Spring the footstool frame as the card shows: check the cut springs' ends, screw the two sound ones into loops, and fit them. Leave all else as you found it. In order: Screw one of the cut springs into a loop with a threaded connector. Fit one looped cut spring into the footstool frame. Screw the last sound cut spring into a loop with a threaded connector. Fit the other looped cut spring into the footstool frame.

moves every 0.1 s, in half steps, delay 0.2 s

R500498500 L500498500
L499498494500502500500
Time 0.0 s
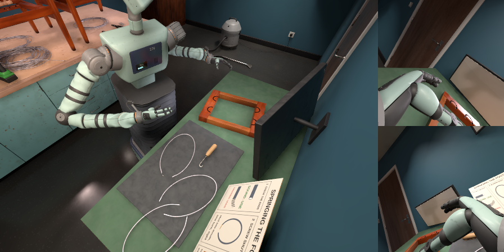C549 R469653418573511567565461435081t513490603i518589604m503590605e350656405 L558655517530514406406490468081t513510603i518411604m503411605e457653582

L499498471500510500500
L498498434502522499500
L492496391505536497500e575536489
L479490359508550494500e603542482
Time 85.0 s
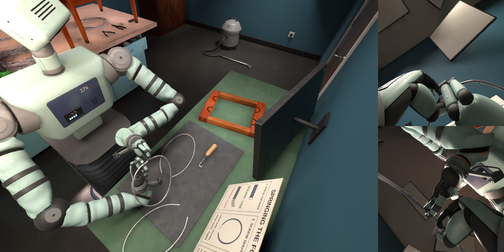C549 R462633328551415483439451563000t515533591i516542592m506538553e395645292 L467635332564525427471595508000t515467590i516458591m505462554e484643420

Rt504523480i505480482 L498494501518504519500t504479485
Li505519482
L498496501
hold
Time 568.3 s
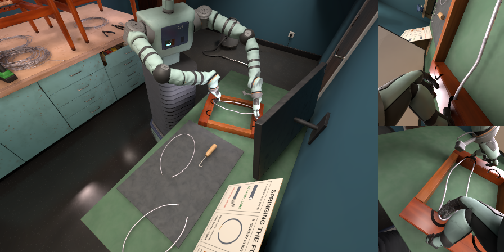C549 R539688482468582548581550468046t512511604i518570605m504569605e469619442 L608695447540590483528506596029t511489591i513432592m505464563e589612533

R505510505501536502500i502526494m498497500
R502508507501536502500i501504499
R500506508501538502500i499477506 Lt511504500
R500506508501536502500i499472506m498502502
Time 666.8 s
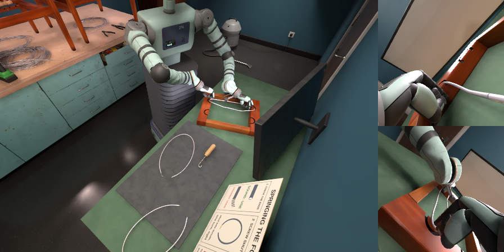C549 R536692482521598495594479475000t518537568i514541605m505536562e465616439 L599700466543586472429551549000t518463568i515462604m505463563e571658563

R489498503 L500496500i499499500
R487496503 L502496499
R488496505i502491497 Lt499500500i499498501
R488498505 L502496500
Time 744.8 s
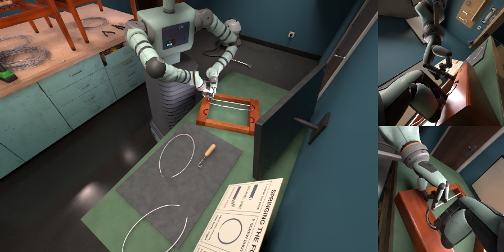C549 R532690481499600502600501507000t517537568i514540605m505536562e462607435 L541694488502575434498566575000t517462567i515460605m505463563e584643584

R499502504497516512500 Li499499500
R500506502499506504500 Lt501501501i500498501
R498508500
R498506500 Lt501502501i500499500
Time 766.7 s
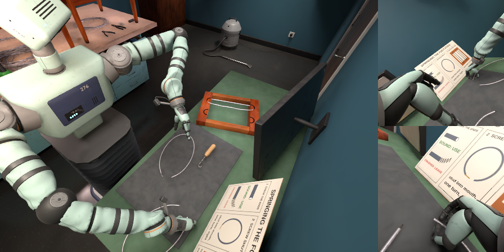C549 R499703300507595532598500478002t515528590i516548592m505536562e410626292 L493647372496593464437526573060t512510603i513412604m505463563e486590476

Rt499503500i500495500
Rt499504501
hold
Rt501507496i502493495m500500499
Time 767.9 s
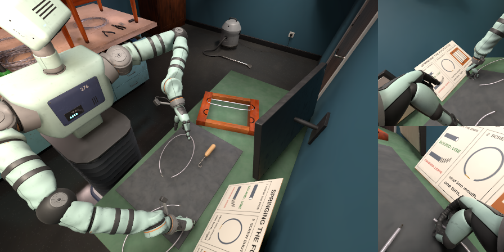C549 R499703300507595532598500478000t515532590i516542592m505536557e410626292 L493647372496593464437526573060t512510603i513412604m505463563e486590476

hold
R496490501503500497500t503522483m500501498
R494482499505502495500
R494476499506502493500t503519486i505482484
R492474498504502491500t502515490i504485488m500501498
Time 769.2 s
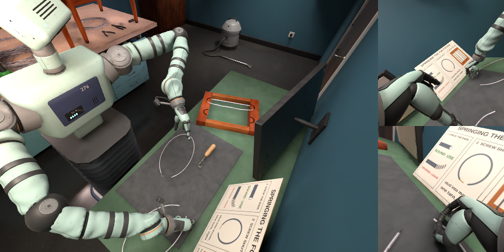C549 R499698300514592536597495477000t515531590i516542592m505538552e407623287 L493647372496593464437526573060t512510603i513412604m505463563e486590476

R477442492512504476500t502514491i503486489 Lt500488494i500512489
R477444494512506474500t502517489i503484487 Li500510488
R475444494512506474500t503519487i504483485 Li500510492
R473446493512506476500t504521485i505481483 Lt497502492i501510496
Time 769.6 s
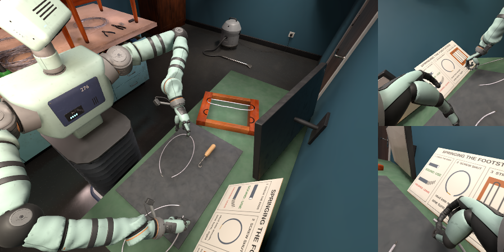C549 R495686297532584543594479472000t515531590i516542592m505538552e400614278 L493647372496593464437526573039t513497602i513428597m505463563e486590476

R473446493510506474500t504522483i505480481 Li501509499
R473442491510506474500 Lt499501488i501505500
R474440490510506474500 Lt500494492i501504500
R470438487509506473500i505481482 Lt501490495i500502500
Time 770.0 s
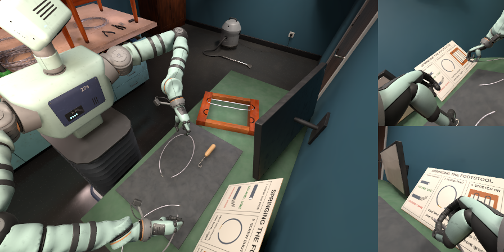C549 R491674295550573547586464465000t515532591i516542591m505538552e392609272 L493647372496593464437526573030t513493597i514439591m505463563e486590476

R469434484509508473500 Lt501490497
R468434480508508475500 Lt500494499
R468434478506506475500
R468432478506504475500e458488488 Lt500498500
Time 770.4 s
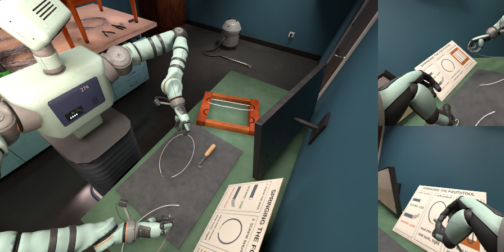C549 R485660291565559548576451457000t515532591i516542591m505538552e381607266 L493647372496593464437526573019t514484591i514442592m505463563e486590476

R468430478506504475500e461486491 Lt501497500
R470428480506504475500e465488491 L498496500500502500500t500499499i500503499m500500499
R473426485506504477500 L498498501500504500500t500494498i501508497m500500497
R479426493503502478500 L500498502502504500500t500499500i500501500m500501500
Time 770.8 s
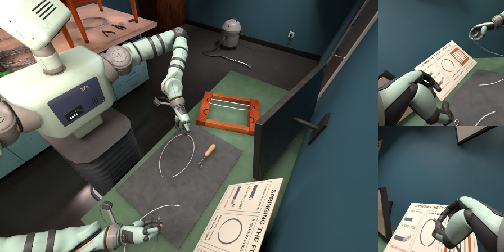C549 R479644286577544547564440452000t515532591i516542591m505538552e371604263 L493647372496593464437526574015t514480591i514442592m505463563e486590476

R485422501503500478500 L500496500502506500500i499498501m500500501
R489422503503500480500 L500496500502508500500
R492422506503496480500t504524482i506479481 L500498502502508500500
R492422508504494483500t503523483i505480482 L498498501502510500500i500499500
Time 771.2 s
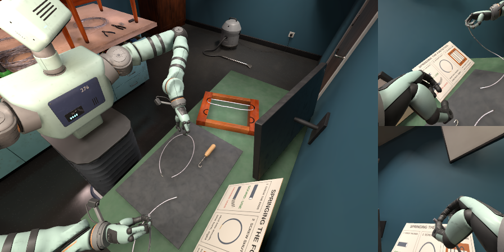C549 R475628284584529547552432449000t515532591i516542591m505538552e364600262 L493647372494594466441524577012t514479590i514444591m505464562e486589476

R490422508504494483500e494476501 L498498501502512500500
R490422508504492483500t504524481i506479480 L498498501504512501500
R489422510503488486500 L498496500504516501500
R488424514503486488500t504523483i505480482 L498498500505520503500
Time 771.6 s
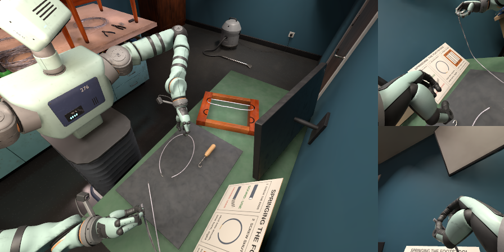C549 R473610286585517551545427449000t515532591i516542591m505538552e361595262 L493647372491594468447523582014t514479591i514442592m505463563e486588476

R490426522502484490500t504523482i505480481 L500498500505524503500
R496436532500484492500t504522484i505481483 L500498500506526501500
R501444539498484493500t504523482i505479481 L499498498506526501500
R501460537498488493500t504522484i505481483 L493502494505528503500
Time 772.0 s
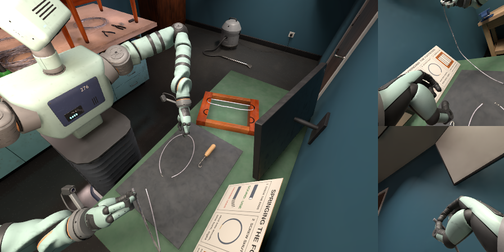C549 R472592291579508561545424453000t515532591i516542592m505538552e359589262 L493647372484595475463518591014t514479591i514442591m505463563e487583473

R502474533498494493500t504523482i505479481 L486508490505528503500
R500500525494500492500t504522484i505481483e518506500 L479514485506528501500
R498526516490506491500t503518488i504484487e516516500 L474518481508528502500e519516463
R499548512486510488500t502514491i503487490m500500499 L470522478505526503500
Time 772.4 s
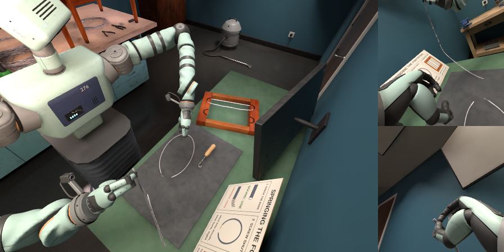C549 R472588298576507565543420458000t515532591i516541592m505538552e361588262 L491650370477596483483513598014t514479591i514442591m505463563e490585468

R498564510482512488500t502513492i503488491 L469524476505524503500
R496574509482514489500 L466528477506522501500
R496572507482516489500m500500501 L467528475504522501500
R495566505482518489500 L469528476504520501500
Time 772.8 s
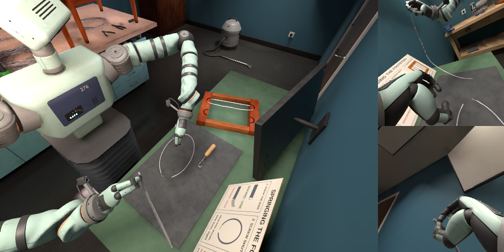C549 R473600300581507558534413463000t515531591i516541592m505538552e364594262 L485655366473596491499509600014t514479591i514442591m505463563e493588462

R491560502482520489500t502515491i503487490e507544504 L470524478504518501500
R487552501483520492500t503517489i504485488 L472522481504516501500
R486544499485520492500t503520487i504483486 L473520483504514501500
R486540497487522493500t503522485i504482484 L477518484502512500500
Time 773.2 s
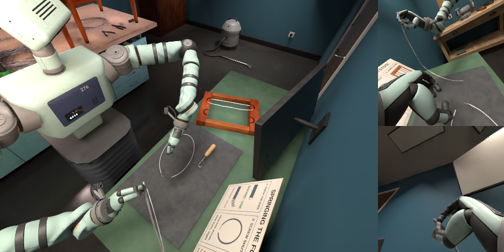C549 R472615300589507544522407472000t515531591i516541592m505538553e365606263 L478661361471596499515506599014t514479591i514442591m505463563e497594453

R484542496487524495500t504524483i505480482 L477516484502510500500
R483540496487524495500t504525480i506479479 L479516485502510500500
R483538494487522495500 L481516487502510500500
R483540494487522495500 L479516487502510500500
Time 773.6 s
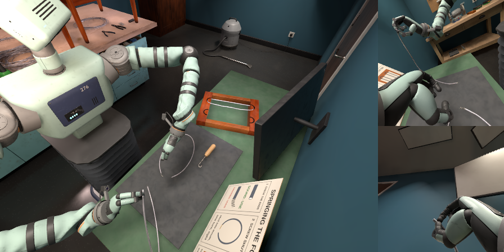C549 R469625298596507527513403479000t515531592i516542592m505538553e363615264 L474666357471596504524504597014t514479591i514442591m505463563e498598446

R481542493487524495500 L477516484502510500500
R479544493488526497500e491538512 L477518484502510500500
R477546494490526500500 L477520484502510500500
R472546497490524500500 L477518484502510500500e499516463
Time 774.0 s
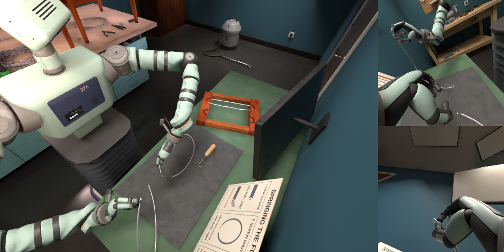C549 R465635296600505508506401487000t515531592i516542592m505538553e361624266 L469670353470595508531502595014t514479591i514442591m505463563e499602439

R469548499490524500500 L477518484502510500500e498512465
R466550498490526500500 L479516487502508500500
R459550498492526500500t504524482i506479480 L482512489502508500500
R452550501492528500500t503520486i505482485m500500499 L485508492500506500500
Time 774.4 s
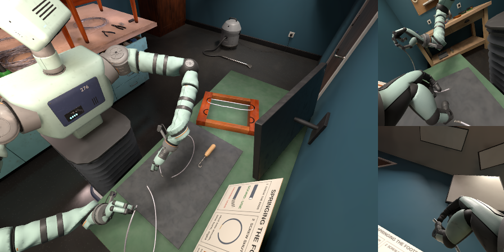C549 R459646294599504488503400494000t515532592i516542592m505538553e357633270 L464675349470595512539501592014t514479591i514442591m505463563e499605432

R454546503494526501500t502516489i504485488 L491506496
R470526503498516501500t501513492i503488491 L494502499500502500500
R491506502500504500500
hold
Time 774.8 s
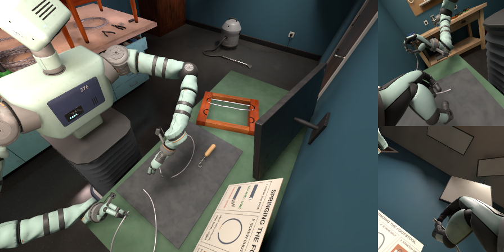C549 R449657293595504469503400498000t515532591i516542592m505538552e349643276 L462678348470595513542500591014t514479591i514442591m505463563e498608428

R500498502m500500501
hold
hold
R500496502
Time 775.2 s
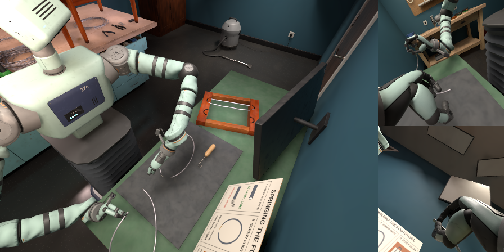C549 R449657293595504469503400498000t515531592i516542592m505538552e349644277 L462678348470595514543500590014t514479591i514442591m505463563e498608427

R501496502
hold
R500498502
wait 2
L489510487500508500500
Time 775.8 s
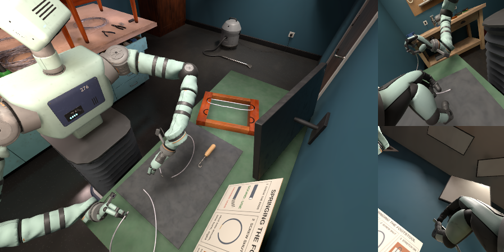C549 R449657293595504469503400498000t515531592i516542592m505538553e349644277 L462678348470595514543500590014t514479591i514442591m505463563e498608428

L478524470500516500500
L474528463500518500500
L474528465498520500500
L473528467498520500500
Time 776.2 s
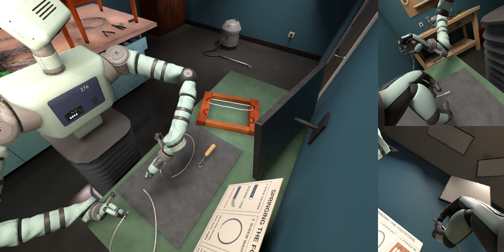C549 R449657293595504469503400498000t515531592i516542592m505538553e349645277 L459682343471594516550500587014t514479591i514442591m505463563e497611423

L477528470500518498500
L480528472500514498500
L483526477498510500500t500499500i500501500
L485526484
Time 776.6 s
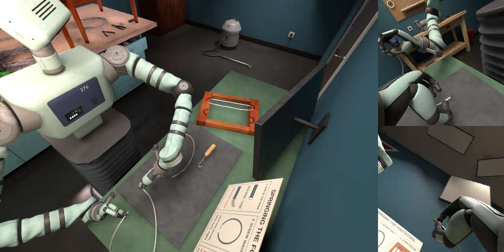C549 R449657293595504469503400498000t515531592i516542592m505538553e349645277 L454689336474594521562500579014t514479591i514442591m505463563e492619411

L490526489
L492524492
L492522492
L495512497
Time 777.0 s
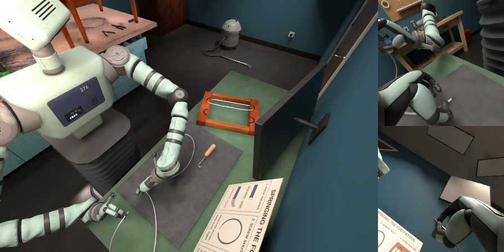C549 R449657293595504469503400498000t515531592i516542592m505538553e349645277 L451696331475594521564500576013t514478591i514443591m505463563e487626405

hold
hold
hold
hold
hold
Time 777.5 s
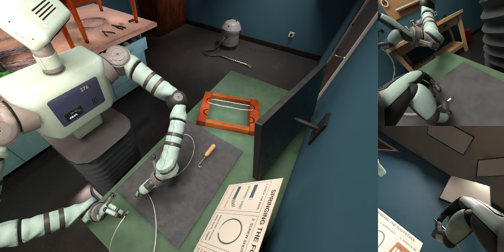C549 R449657293595504469503400498000t515531592i516542592m505538553e349645277 L450698331475595521564500577013t514478591i514443591m505463563e486628404

L501498502
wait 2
L500496502
hold
L500504502t500499500i500501500
L500516502499500498500t501494498i501506498m500500498e493506494
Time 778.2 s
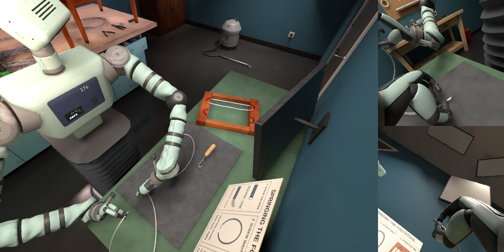C549 R449657293595504469503400498000t515531592i516542592m505538553e349645277 L451698331475595521564500577013t514478591i514443591m505463563e486628404

L500516502t500498499i500502499m500500499e495504495
L500506502499500498500t501493498i501506498m500500498
Lt500502501i500498501m500500501
Lt500502501
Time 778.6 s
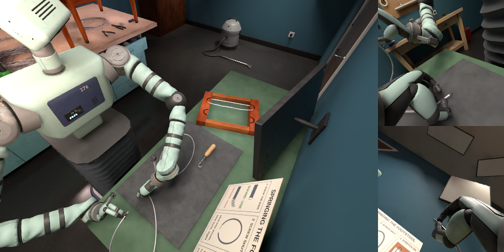C549 R449657293595504469503400498000t515531592i516542592m505538553e349644277 L451701331476595520564500577007t514475590i515447590m505463561e485628403

hold
L499500504
L499506504
L500508502
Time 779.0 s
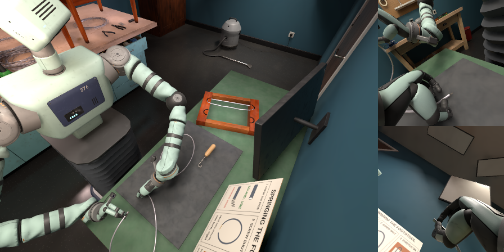C549 R449657293595504469503400498000t515531592i516542592m505538553e349645277 L451701331476595520564500577009t514476590i515445591m505463562e486628403

L500508502
L498506501
Ri503487490
hold
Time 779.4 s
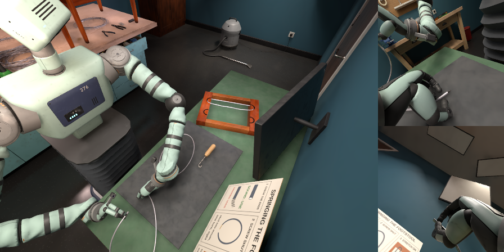C549 R449657293595504469503400498000t515531592i516542592m505538553e349645277 L451704331476595520564500577010t515476590i515445591m505463562e485630403

hold
L500500502
hold
Lt499500501i499500501
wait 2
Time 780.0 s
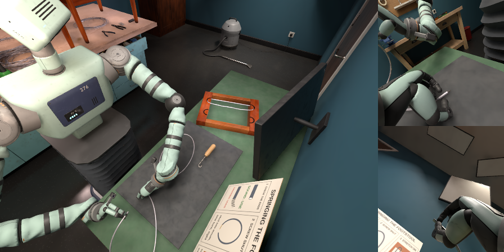C549 R449657293595504469503400498000t515531592i516542592m505538553e349645277 L451704331476595520564500577010t515476590i515445591m505463562e484630403

Lt500495500i501505500
hold
Li501505500
Li500505500
Li500505500
Li500505500
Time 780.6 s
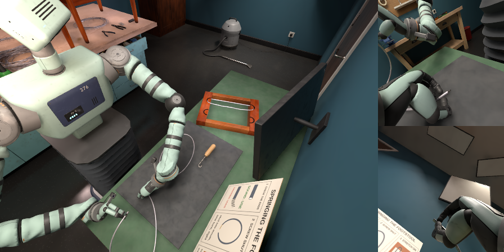C549 R449657293595504469503400498000t515531592i516542592m505538553e349645277 L451704331476595520564500577004t515473590i515450591m505463562e484630403

Lt500498500i501505500
Lt500497500
Lt499496501
Lt500499500i499500500
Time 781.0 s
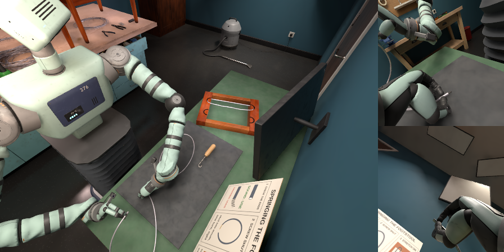C549 R449657293595504469503400498000t515531592i516542592m505538553e349645277 L451704331476595520564500577000t515471590i516455591m506463562e484630403

Lt500497499i500504498m500500499
hold
Lm500500498
Lt500496498i501505497
